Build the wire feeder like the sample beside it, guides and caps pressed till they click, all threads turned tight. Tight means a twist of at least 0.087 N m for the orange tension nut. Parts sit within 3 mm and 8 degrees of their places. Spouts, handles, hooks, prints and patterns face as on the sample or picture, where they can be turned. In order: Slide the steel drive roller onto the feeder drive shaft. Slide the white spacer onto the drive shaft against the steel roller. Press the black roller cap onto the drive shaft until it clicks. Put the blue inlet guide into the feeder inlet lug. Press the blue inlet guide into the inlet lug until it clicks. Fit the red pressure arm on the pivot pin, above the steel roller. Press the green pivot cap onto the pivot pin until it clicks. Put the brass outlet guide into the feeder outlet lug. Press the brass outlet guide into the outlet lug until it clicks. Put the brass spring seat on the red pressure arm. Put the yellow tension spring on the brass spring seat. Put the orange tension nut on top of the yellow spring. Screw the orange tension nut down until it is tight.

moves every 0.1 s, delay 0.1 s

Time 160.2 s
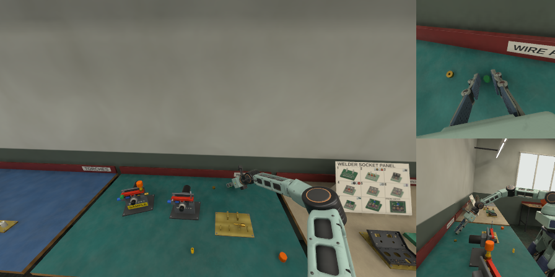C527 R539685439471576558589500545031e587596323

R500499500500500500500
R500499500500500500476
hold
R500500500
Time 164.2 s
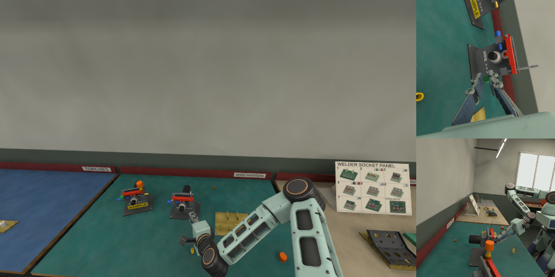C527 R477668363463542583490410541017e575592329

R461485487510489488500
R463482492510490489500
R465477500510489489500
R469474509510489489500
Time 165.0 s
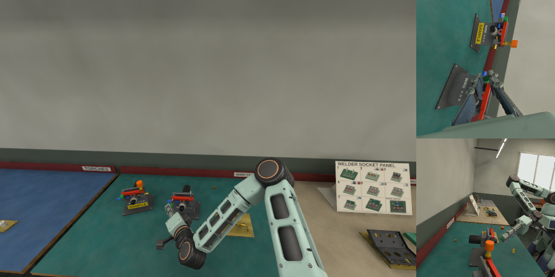C527 R452653365450532580453412506017e550575333

R502501506e505500500
Re503502501
hold
R500500500
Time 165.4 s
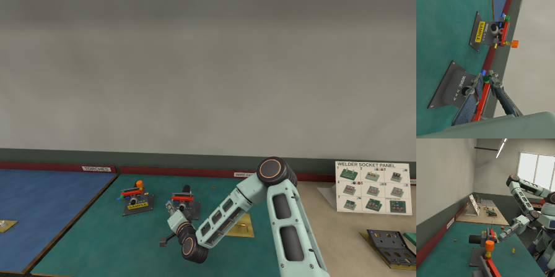C527 R452654367449531580451413502017e551574332

hold
R500500502
R499500504500499500500
R500500505
R500500505
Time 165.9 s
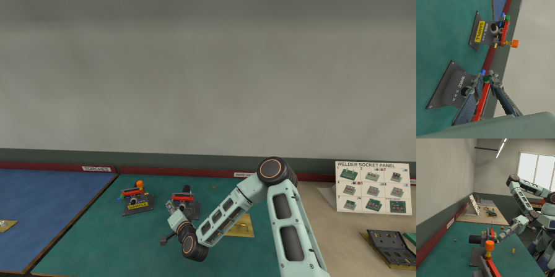C527 R452654369448531580451413502017e551574332

R500500505
R500500505
R501500506
R501500507
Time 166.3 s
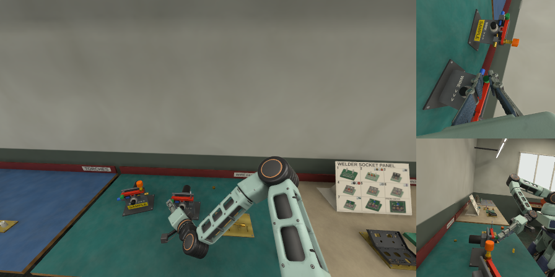C527 R452654371448531579451413502017e552573332

R500500506
R500500507
R500500509
R500500511
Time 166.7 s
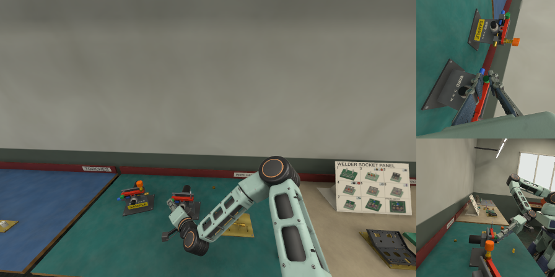C527 R452654372448532579451413502017e552573332

R501500513
R500500514
R500500515
hold
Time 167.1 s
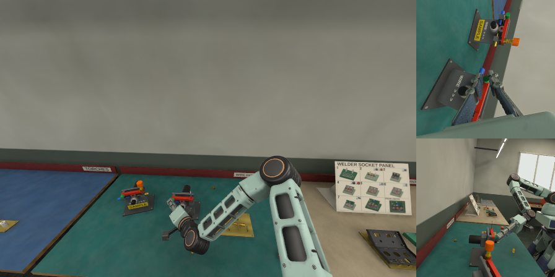C527 R452654373447532579450413502017e553573333

hold
R500500508501501500500
R500500502500500500510
R500500501500500500509
hold
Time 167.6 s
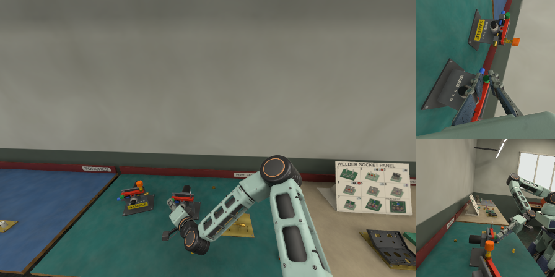C527 R453653372447532579450413503021e553572331

hold
R500500498
R502498494497502500500
R506495489494504500500
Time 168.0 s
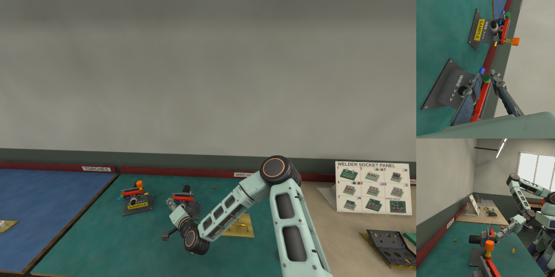C527 R453654372448533579450413503026e553572332

R512493485491508500500e504485494
R519494483488511500500
R527498486486512500500
R534503493485511500500
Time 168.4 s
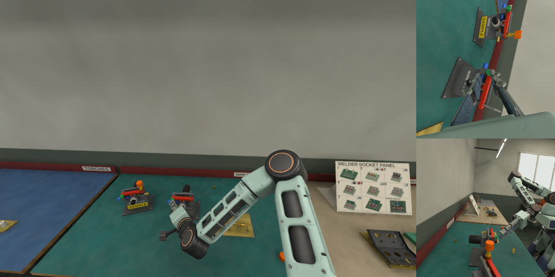C527 R459651365457545579452415523026e554565329

R539507498485512500500
R541509500485512500500e526485484
R542510501485512500500e528486483
R543510501485512500500
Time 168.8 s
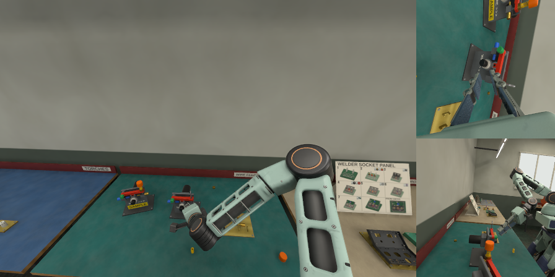C527 R477654364471562573459423550026e564557322

R543510501485512500500
R543511501485512500500
R543511502485512500500e518486479
R543511502485512500500e515487480
